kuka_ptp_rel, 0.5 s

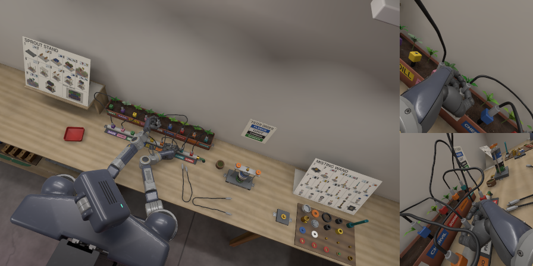R joints -34 31 0 47 100 68 -10, 645 -67 65, 93 4 -37, 8 -99 9, 11, tips 18 29 107, 18 65 107, 6 44 71, -10 41 62, -22 40 56. L joints -11 35 0 47 -55 -7 130, 753 63 113, 69 -65 -31, -70 -70 -9, 0, tips 22 -37 103, 19 -58 108, 6 -45 63, -10 -43 56, -22 -42 51. Torso joints 568. Base. Camera -75 -263 1471, 53 3 -85, 29 -94 15

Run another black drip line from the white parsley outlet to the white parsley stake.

R: PTP_REL {A1 0.01, A2 -0.06, A3 0.03, A4 0.21, A5 0.00, A6 0.00, A7 -0.12}
R: GRIP(12.5)
R: SET_thumb({thumb_x 0.1, thumb_y 1.9, thumb_z -1.7})
R: SET_index({index_x -0.1, index_y -1.6, index_z 0.2})
R: SET_middle({middle_x 0.0, middle_y 0.1, middle_z 0.5})
R: SET_ring({ring_x 0.1, ring_y -0.9, ring_z 3.6})
R: SET_little({little_x 0.5, little_y 0.3, little_z 3.7})
L: PTP_REL {A1 -0.04, A2 -0.14, A3 0.03, A4 0.20, A5 -0.02, A6 -0.02, A7 0.01}
